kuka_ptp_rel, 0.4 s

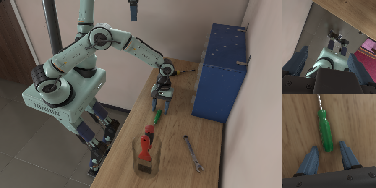R joints -47 56 -40 76 -1 60 -69, 438 -27 16, 0 -22 -97, -100 0 0, 49. L joints -29 -16 -4 93 -23 103 37, 212 236 359, 0 0 -100, 32 -95 0, 94. Torso joints 291. Camera 588 -718 761, -25 69 -67, 94 33 -1

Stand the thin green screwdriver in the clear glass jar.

R: PTP_REL {A1 -0.06, A2 -0.10, A3 0.00, A4 0.01, A5 -0.03, A6 0.11, A7 0.01}
R: GRIP(0.5)
